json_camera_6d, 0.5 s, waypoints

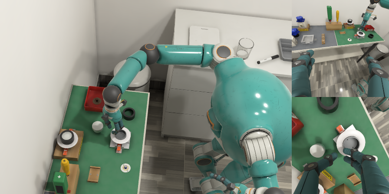R -147 136 1707, -6 62 78, 78 52 -35, 13, tips 0 -16 146, 12 14 146, -12 15 147. L 220 343 1365, -79 9 60, 33 -76 56, 126, tips 0 75 145, 12 -74 147, -12 -74 147. Base. Camera 2305, 6 -61 -79
{"right": {"position": [-0.147, 0.136, 1.707], "rotation": [0.625, -0.587, 0.515, 0.779, 0.518, -0.354], "gripper": 0.013, "thumb": [0.000, -0.016, 0.146], "index": [0.012, 0.014, 0.146], "middle": [-0.012, 0.015, 0.147]}, "left": {"position": [0.220, 0.343, 1.365], "rotation": [-0.510, -0.642, -0.573, 0.334, -0.761, 0.556], "gripper": 0.126, "thumb": [0.000, 0.075, 0.145], "index": [0.012, -0.074, 0.147], "middle": [-0.012, -0.074, 0.147]}, "base": [0.000, 0.000, 0.000]}

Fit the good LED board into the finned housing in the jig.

{"right": {"position": [-0.088, 0.274, 1.643], "rotation": [0.492, -0.666, 0.561, 0.869, 0.413, -0.272], "gripper": 0.013, "thumb": [0.000, -0.015, 0.145], "index": [0.012, 0.014, 0.146], "middle": [-0.012, 0.014, 0.146]}, "left": {"position": [0.220, 0.343, 1.365], "rotation": [-0.507, -0.643, -0.574, 0.335, -0.760, 0.557], "gripper": 0.126, "thumb": [0.000, 0.075, 0.145], "index": [0.012, -0.074, 0.147], "middle": [-0.012, -0.074, 0.147]}, "base": [0.000, 0.000, 0.000]}
